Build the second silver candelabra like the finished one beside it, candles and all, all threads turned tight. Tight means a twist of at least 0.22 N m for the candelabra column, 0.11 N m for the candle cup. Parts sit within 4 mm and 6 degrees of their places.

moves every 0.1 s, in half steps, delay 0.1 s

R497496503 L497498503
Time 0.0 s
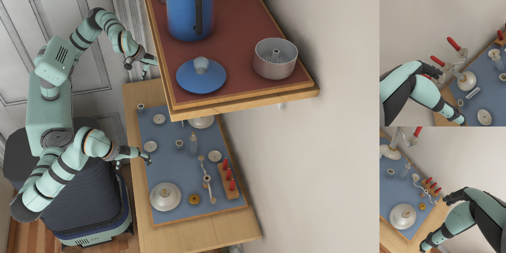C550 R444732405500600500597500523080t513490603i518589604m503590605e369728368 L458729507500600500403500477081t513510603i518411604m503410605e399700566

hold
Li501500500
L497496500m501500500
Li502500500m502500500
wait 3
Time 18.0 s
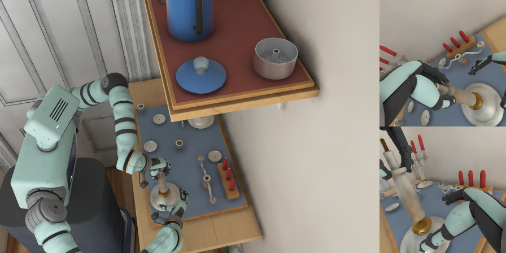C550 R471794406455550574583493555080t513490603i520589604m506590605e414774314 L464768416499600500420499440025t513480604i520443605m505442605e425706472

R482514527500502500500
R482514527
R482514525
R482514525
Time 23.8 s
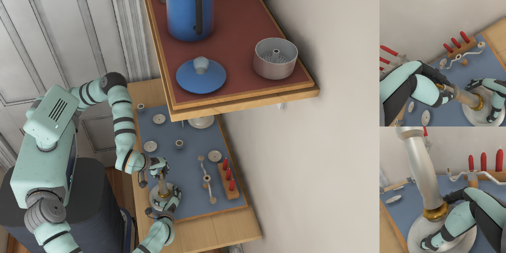C550 R464807416456550574584493554080t513492603i520589604m505590605e414782317 L463768416500600500420500440011t513473604i520448605m505449605e425705472

Rm499497501 Lt500501501
hold
hold
Lt500502500i500498500m500498500
hold
hold
hold
hold
hold
Li500501500
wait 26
L499498501
hold
hold
hold
hold
hold
L499498501
hold
hold
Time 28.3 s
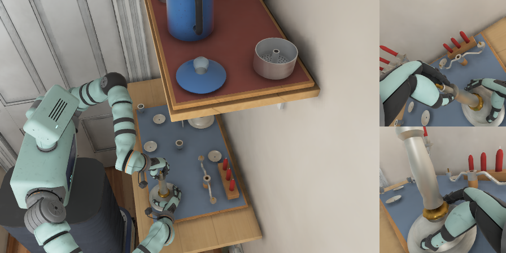C550 R464807416456550574584493554080t513492603i520589604m505590605e414782317 L463768416500600500420500440015t513474604i520447605m505447605e425705472

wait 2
L497498503500540500500t500504500i500496500m500496500
L497498503501582501500
Rt498503500m499496501 L500498506499594501500e554560598
L502498504499594501500
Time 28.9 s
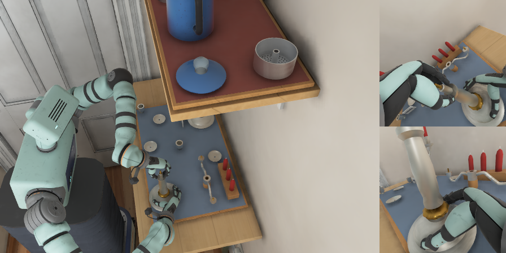C550 R464807416456550574584493554080t513493603i520589604m505590605e414782317 L463768416500600500401500485022t513478604i520444605m505443605e432712486

L500498503500596500500
L499498501499596499500
L499498501499594501500
L499498504499596501500
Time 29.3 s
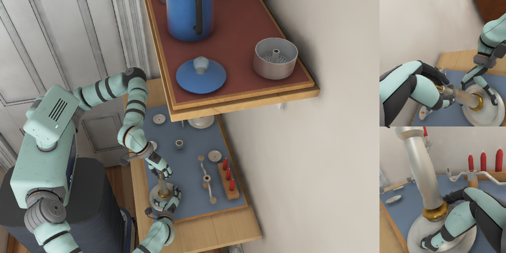C550 R464807416456550575584493554080t514493603i520589604m506590605e414782317 L463768416500600501416500555022t513478604i520443605m505443605e439729503

L500498503499596501500
Rm499497500 L500498503499594501500
Rt497502501 L499498501499594501500e512570490
L500500500500596500500
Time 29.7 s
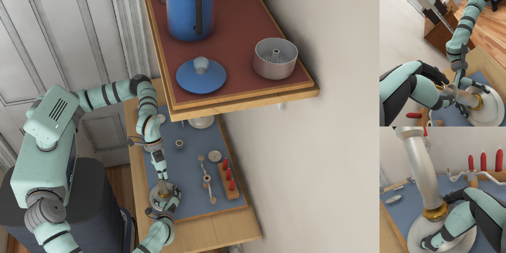C550 R464807416456550575584493554080t514493603i520589604m506590605e414782317 L464768416500600500474500597022t513478604i520443605m505443605e442745507

L501500501500596500500
L499498501500596500500t500504500i500496500m500496500
L497498500499596499500t500509500i500491500m500491500
Rt496503500 L497498500499590499500
